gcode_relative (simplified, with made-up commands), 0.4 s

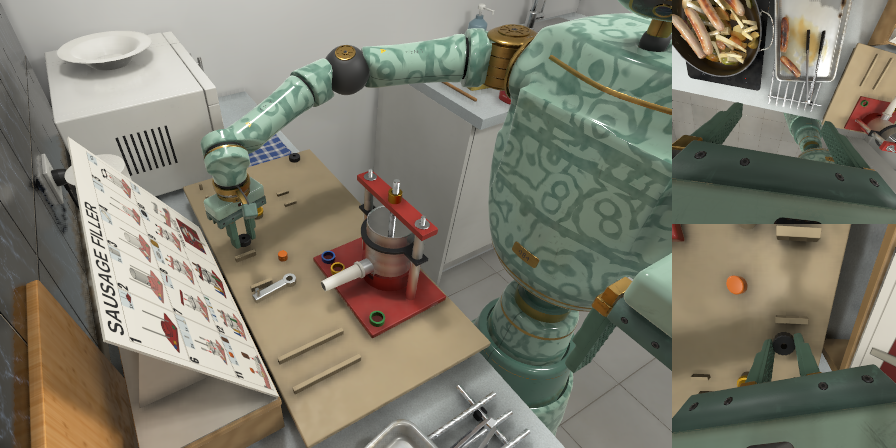R 595 -344 92, 0 0 -100, 96 27 0, 28. L 477 324 412, 0 0 -100, 0 -100 0, 110. Base. Camera 741 335 730, -35 -65 -67, -87 48 -1

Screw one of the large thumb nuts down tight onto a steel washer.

T1 G91 G1 X-46.1 Y31.1 Z49.6 A-0.2 B-0.3 C16.7 S0.0
